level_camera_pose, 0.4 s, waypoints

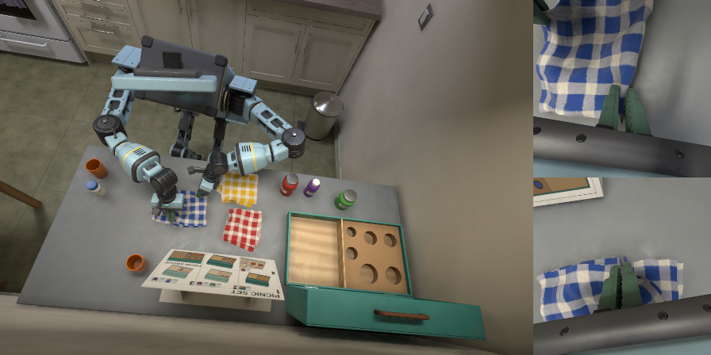R -247 1066 303, 1 92 -39, -100 0 -3, 4. L -151 1085 424, -42 87 -28, 8 34 94, 10. Base. Camera 1111, 12 90 43, 99 -13 0
R438767326501592461400500497004 L462771356458587472508534594010 B500500500

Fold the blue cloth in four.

R438762331500592461400500499002 L462771356458587472508534594005
